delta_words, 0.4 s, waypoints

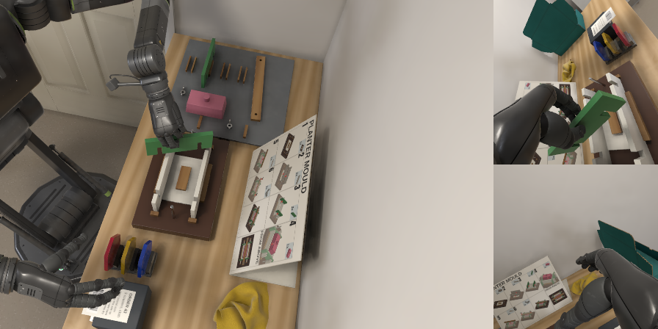R -202 767 203, 65 48 59, 68 -3 -73, 96, tips 15 -12 123, 21 106 124, 4 106 125, -13 107 122, -28 104 102. L -110 928 583, 28 96 5, -17 0 99, 8, tips 16 -35 124, 23 -59 125, 6 -57 125, -10 -42 56, -22 -42 51. Base. Camera 1151, 9 87 48, 100 -10 0

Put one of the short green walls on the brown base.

R tipaway 0 L left 5 down 25 near 90 cw 15 close 8t499491497i499504499m500506497r500500500l500500500 B500500500
